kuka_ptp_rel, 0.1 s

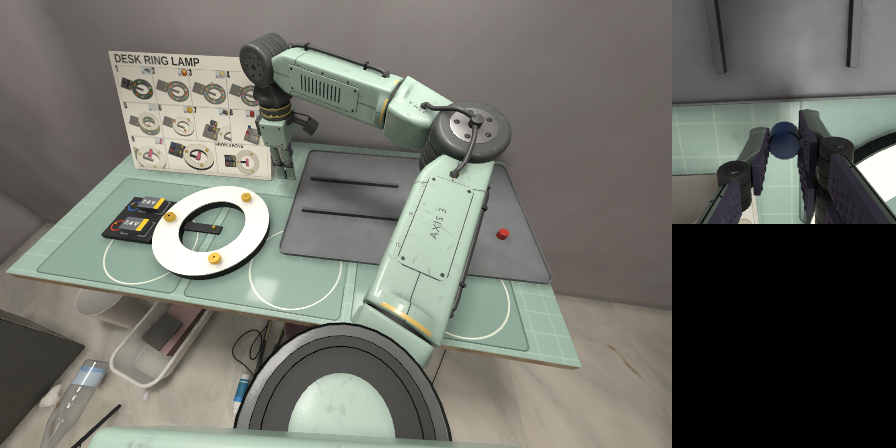R joints 32 104 -84 94 104 -95 -19, 732 149 85, 0 0 -100, -99 13 0, 20. Torso joints 586. Base. Head 3 52. Camera 231 3 508, 62 3 -79, 5 -100 0

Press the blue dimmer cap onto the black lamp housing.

PTP_REL {A1 -3.22, A2 0.16, A3 -0.37, A4 -0.98, A5 0.05, A6 0.15, A7 2.20}
GRIP(10.3)
